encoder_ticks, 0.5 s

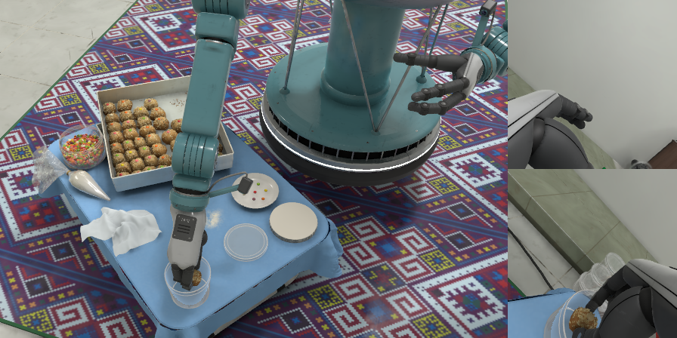R joints 53 -2 -6 29 -6 -22 9, 644 -194 64, -5 -2 -100, 100 3 -5, 12, tips 15 29 124, 16 67 125, 6 43 68. L joints -14 34 -27 114 16 29 81, 371 97 358, 31 -95 2, -95 -31 -1, 96, tips 15 12 123, 21 -106 124, 4 -106 125. Torso joints 25. Camera 1102 39 851, -67 -18 -72, -28 96 2
2651,2027,1981,2376,1977,1803,2153,12,15,29,124,16,67,125,6,43,68,1887,2436,1737,3341,2228,2375,2964,96,15,12,123,21,-106,124,4,-106,125,25

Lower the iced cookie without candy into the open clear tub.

2651,2027,1981,2377,1977,1802,2152,15,15,26,124,16,70,125,6,43,68,1887,2436,1737,3341,2228,2375,2964,96,15,12,123,21,-106,124,4,-106,125,25
